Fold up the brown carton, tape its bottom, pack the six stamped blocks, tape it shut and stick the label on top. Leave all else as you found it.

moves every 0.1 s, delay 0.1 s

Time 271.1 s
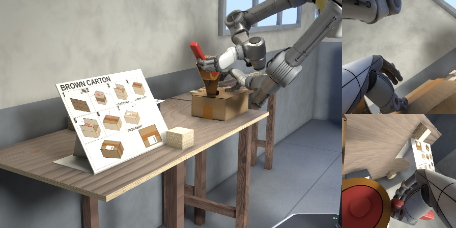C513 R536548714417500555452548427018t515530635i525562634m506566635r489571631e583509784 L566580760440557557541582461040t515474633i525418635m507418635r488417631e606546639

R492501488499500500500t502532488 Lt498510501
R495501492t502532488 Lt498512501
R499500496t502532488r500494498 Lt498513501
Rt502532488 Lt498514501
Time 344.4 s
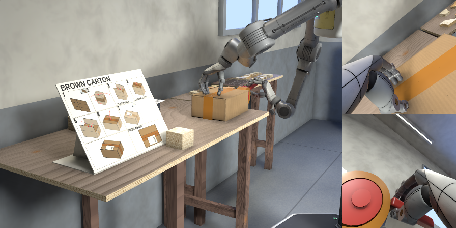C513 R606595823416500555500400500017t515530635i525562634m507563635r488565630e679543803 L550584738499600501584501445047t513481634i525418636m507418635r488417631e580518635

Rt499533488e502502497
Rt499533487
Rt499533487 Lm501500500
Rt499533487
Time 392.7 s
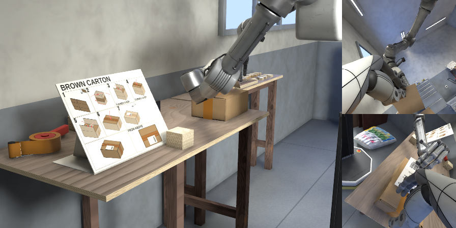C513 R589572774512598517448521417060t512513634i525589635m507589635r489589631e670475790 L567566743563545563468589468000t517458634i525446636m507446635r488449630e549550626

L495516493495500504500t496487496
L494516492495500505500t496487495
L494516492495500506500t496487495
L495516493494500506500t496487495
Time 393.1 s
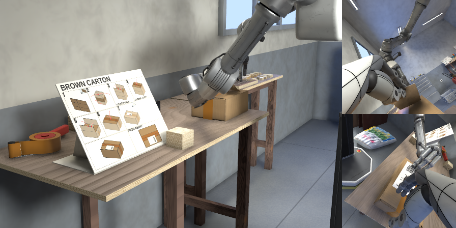C513 R589572774512598517448521417060t512513634i525589635m507589635r489589631e670475790 L565574741560552560463585463000t517458634i525446636m507445635r488449630e547549625

R498501495 L496514495495500505500t495487495
R493505489 L497510496497500504500t495487495
R487511480 L498506497498500502500t495487495
R482516473 Lt495487495
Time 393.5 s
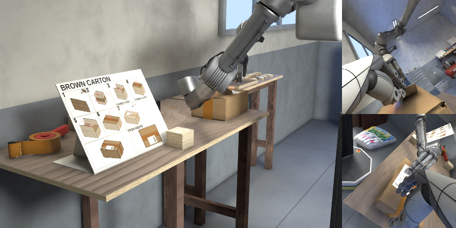C513 R588573772512598517448521417060t512513634i525589635m507589635r489589631e669476790 L563580739556560557457580457000t517458634i525446636m507445635r488449630e545548624

R483519473 Lt495487495
R489518480 Lt495487495
R495514489 L501499499t495487495
R498510495 Lt495487496
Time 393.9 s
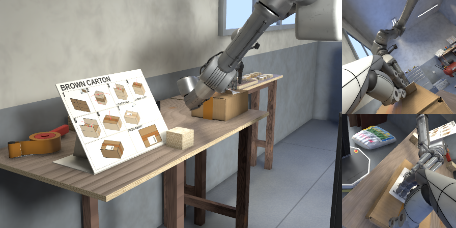C513 R581581762512598517448521417060t512513634i525589635m507589635r489589631e661482788 L563581739556561556457579456000t517458634i525446636m507446635r488449630e545548624

R500506498 Lt495487496
Lt495486495
R502504500501499500500m499504502 Lt495486495m500503498
Ri500503501m499505502 Lt495486495
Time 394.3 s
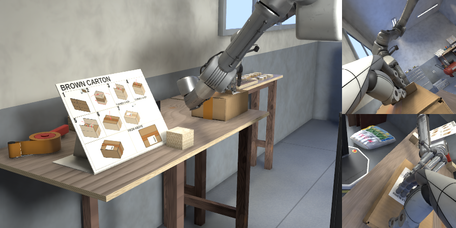C513 R580583761511598516448520417057t512513634i525587635m507585634r489589631e660484787 L563581739556561556457579456000t517458634i525446636m506446635r488449630e545548624

Rm499506502 Lt495486495i498507497
Lt497493498i499503499m500502499
Ri501504500m499507501 Lt500501500i501500500m499500500
Li500499500m500499500r500499500
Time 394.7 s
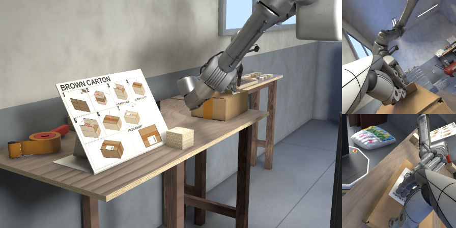C513 R580583761510598516449519416057t512513634i524587636m506586635r489589631e660484787 L563581739556561556457579456000t517458634i525445636m507446635r488449630e545548624

Rm500508502 Lt500501500
Ri501504501 Li500499500m500498500r500498500
Ri500505501 Lt500501500i500498500m500498500r500498500
Rm500507502 Lt499504499i500495500m500495500r500494500
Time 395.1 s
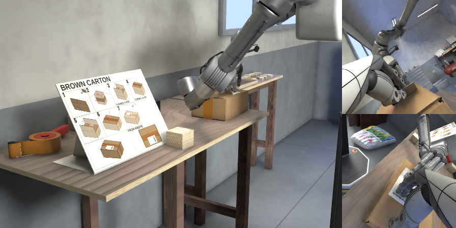C513 R580583761510598517448519417058t512513634i525587635m506588635r489589631e660484787 L563581739556561556457579456000t517461635i525445636m507445635r488448630e545548624

R502505499i500505500m500507501 Lt499508499i500489500m500490500r500493500
Lt498510499i500488501m500490501r500488501
Lt499508499i500493500
Ri500505500m501507501 Lm500497500r500492501
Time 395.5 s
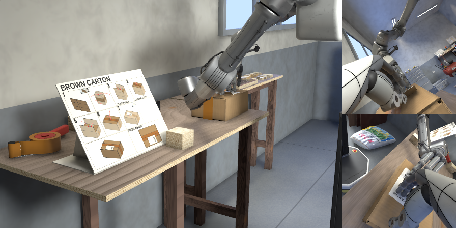C513 R580583761510598516448519417059t512513634i525588635m506589635r489589631e660484787 L563581739556561556457579456019t515469634i525433636m507434635r488437631e545548624

hold
Ri500505500
Lt499503501
hold
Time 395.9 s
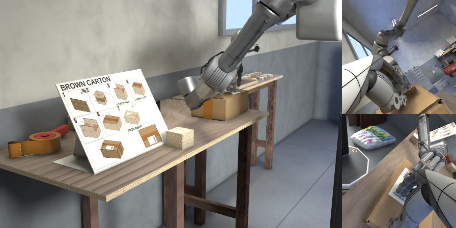C513 R580583761510598516448519417059t512513634i525588635m506589635r489589631e660484787 L563581739556561556457579456022t515471633i525433636m507433635r488432632e545548625

Ri500506500 Lt500502501
Lt500502501
hold
Ri500506501m501506501 Lt500502501
hold
Lt500502501
L499499498
Ri500507500 L498499497t500501501
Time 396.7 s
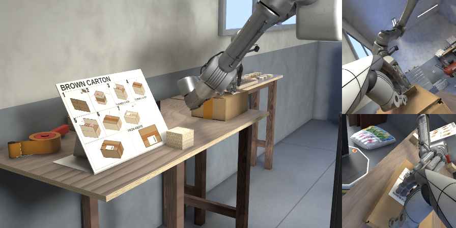C513 R580583761510598516448519417060t512513634i525587636m507590635r489589631e660484787 L563581739556561556457579456021t515470634i525433636m507433635r488432632e545548624

L498500496
Ri500508500m500504501 L497500495
L497499494
L496499493
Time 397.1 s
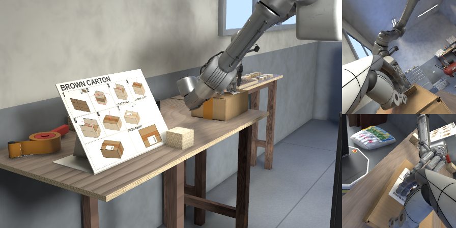C513 R580583761510598516448519416060t512513634i525588636m507590635r489589631e660484787 L563581738556561556457579456020t515468635i525433636m507433635r488432632e545548624

Rm500503501 L496499493
Rm500502501 L495499493t500503500
Rm500501501 L495499493
Rm500500501 L496499493t500503499
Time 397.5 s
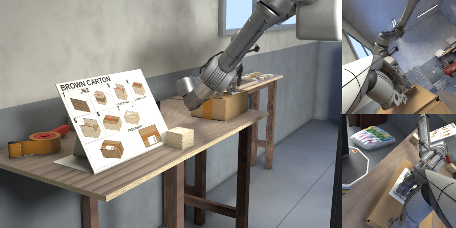C513 R580583761510598516449519416061t512513634i525589635m507592635r489589631e660484787 L561581737556561556457579456020t515469635i525433636m507433635r488431632e544548623

Rm500500501 L498500494
Rm500500501 L497500494
Ri500507500m500500501 L496499492
Rm500499501 L492496487
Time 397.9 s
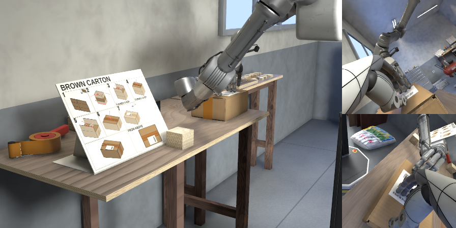C513 R580583761510598516449519416061t512513634i525589636m507591635r489589631e660484787 L560581734556561556457579456022t515471634i525433636m507433635r488431632e543548620

L487492481t500499501
L483486474t500498501
Rm500498501 L479480468t501497500
L480480469t501496500
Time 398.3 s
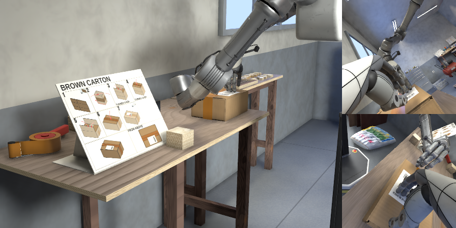C513 R580583761510598516449519416060t512513634i525588635m507590635r489589631e660485787 L554577725555562556457579456021t515470635i525433636m507433635r488431632e540546612

L485484475500501500500
Rm500498500 L491490485
L496495494
Rm500498500 L500499499
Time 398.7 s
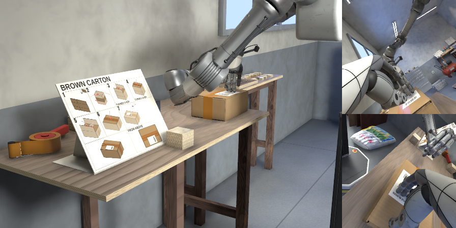C513 R580583761510598516449519416060t512513634i525589635m507589636r489589631e660485787 L548571716555562556456579456018t516466634i525433636m507433635r488431632e535542602

hold
hold
Rm500501500
hold
L501500501
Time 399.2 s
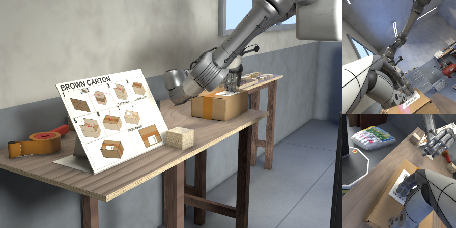C513 R580583761510598516448519416060t512513634i525589635m507588636r489589631e660485787 L548571716556562556456579456018t516466634i525433636m507433635r488431632e535542602

Ri501505500
hold
hold
R500503496m500501500 L500494495t500503500i500497500m500497500r500497500
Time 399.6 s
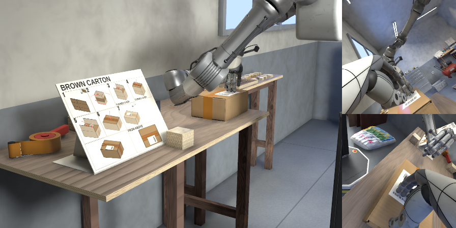C513 R580583761510598516448519416060t512513634i525589635m507588635r489589631e660485787 L548571716556562556457579456018t516466634i525433636m507433635r488431632e535542602

R496502490 L500488491t499506500i500493500m500493500r500494500
R491501482 L501481485t499509500i500490500m500490501r500491500
R488500477 L501476479t498511500i500489500m500489501r500490500
R486500474i500507501 L500472477t498511500i500489500m500489500r500489500
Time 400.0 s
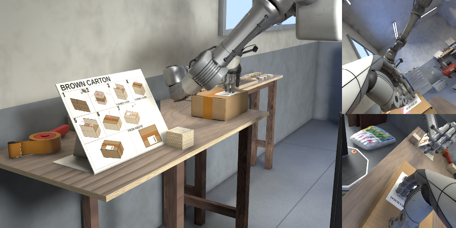C513 R577583756511598517449520417059t512513634i525588635m507588635r489589631e658485787 L548565712556562555456579456033t515474635i525424636m507424636r488424632e534541598

R485501475 L500472477t498511500i500489500m500490500r500489500
R487501478 L501472478t498511500i500490500m500490500r500489500
R490502481 L501474479t498511499i500490500m500490500r500489500
R498502493i500505500e492500498 L501479483t498511499i500489500m500489500r500489500e499494485
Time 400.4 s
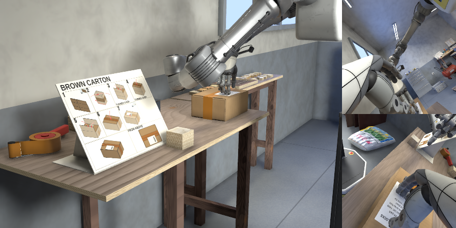C513 R571582747511598517449520417060t512513634i525589636m507589635r489589631e651487785 L548554702555562556456578456061t512488635i525410636m507411636r488410632e531536586

R506502507 L501486488t498511500i500489500m500489500r500490500
R513502518 L501493494t499509500i500491500m500491500r500492500
R517502523 L501497499
R519503526i500496500
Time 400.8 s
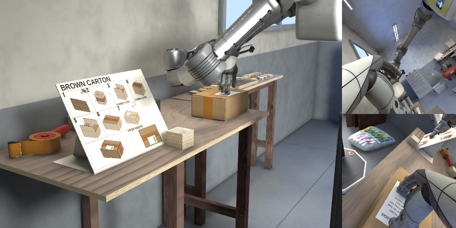C513 R573582749511598517449520417064t512513634i525597636m507589635r489589631e652486785 L548549697556562556456579456087t510501634i525397636m507398636r488397632e531533580

R518502526i500494500
R518501525i500492500
R517497523i499492500
R513487517i499494500
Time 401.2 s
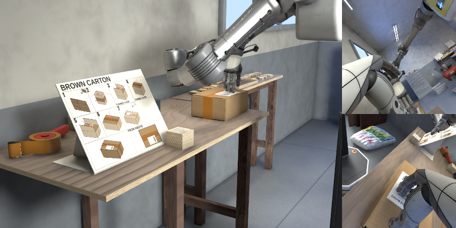C513 R580582760511598517448520417061t512513634i525591635m507589635r489589631e659485787 L548549698556562556457579456089t510502634i525396636m507397636r488396632e531534580

R510476512i500498500
R514468511e515475505
R521465515i500501500
R529465520i500501500
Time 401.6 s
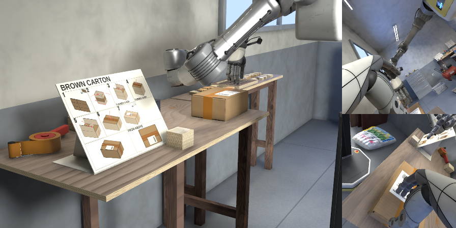C513 R585572766511598518449521417059t512513634i525587635m507589635r489589631e666478789 L548549698556561556457579456089t510502634i525396636m507397636r488396632e531534580

R534467523
R531473520
R523481514
R512489507
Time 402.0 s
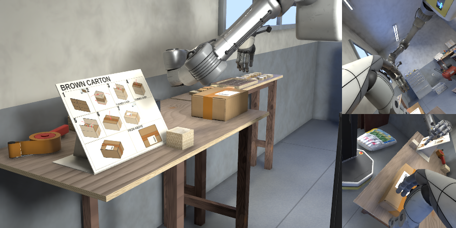C513 R598560775510598518449521417060t512513634i525588635m507589635r489589631e680468790 L548549698556562556457579456089t510502634i525396636m507397636r488396632e531534580

hold
hold
hold
hold
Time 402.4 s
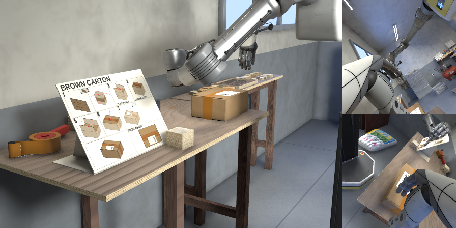C513 R599558776511598517449521417060t512513634i525588635m507589635r489589631e683466790 L548549698556562556457579456089t510502634i525396636m507397636r488396632e531534580

hold
R502499500
R502499500 L501499499
hold
L501499499
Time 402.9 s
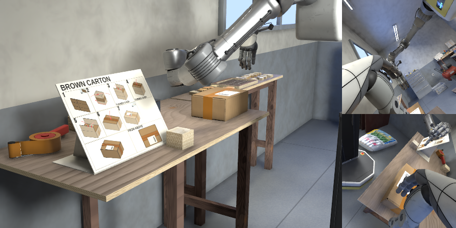C513 R600558776511598517449521417060t512513634i525588635m507589635r489589631e683466790 L548549698556562556457579456089t510502634i525396636m507397636r488396632e531534580

hold
L501499499
R503498499t499497500i500504500m500503500r500504500 L502497497t499504500i499496500m500495500r500495500
R507495500t499493500i500508500m500507500r500507500 L504493495t499508499m500492499r500492500
R511490502t498490500i500510500m500510500r500510500 L506488491t499507499i500493499m500492499r500492499
R516486505t498489500i500510500m500511500r500510500 L508483486
R519484506t498489500i500510500m500510500r500511500e514488498 L509481484
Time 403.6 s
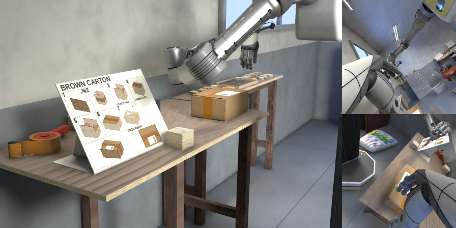C513 R602556777511598517449521417073t511507634i525596636m507596635r489596631e686465790 L549546696556562556456579456102t509508633i525391635m507389635r488389632e531532578

R520483506t498490500m500510500r500509500e515486497 L510480484i500499500
R517485505t499491499i500509500m500510500r500508500 L509482486
R513490503r500507500 L506487489
R508493502i500505499 L504491493
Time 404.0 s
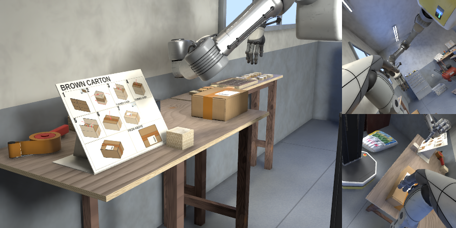C513 R610550780511598518449521417100t509492634i525608635m507609636r489609631e694459788 L553538690555562556456578456104t509510633i525387635m507388635r488387631e531528571

Rr500502500 L502496497
R501499500i500501500
hold
hold
